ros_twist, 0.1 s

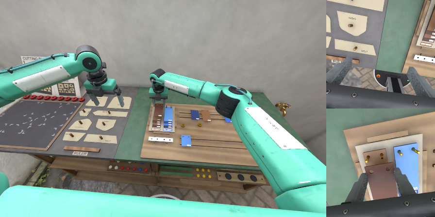R 683 75 907, 0 -1 -100, 0 -100 1, 53. L 509 287 1073, 0 0 -100, 0 -100 0, 110. Base. Camera 136 9 1450, 69 5 -72, 7 -100 0

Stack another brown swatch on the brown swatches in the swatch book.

right_twist: {linear: {x: 0.007, y: 0.011, z: -0.007}, angular: {x: 0.00, y: 0.00, z: 0.00}}
right_gripper: {position: 0.042}
left_twist: {linear: {x: 0.000, y: 0.000, z: 0.000}, angular: {x: 0.00, y: 0.00, z: 0.00}}
left_gripper: {position: 0.110}
cmd_vel: {linear: {x: 0.000, y: 0.000}, angular: {z: 0.00}}
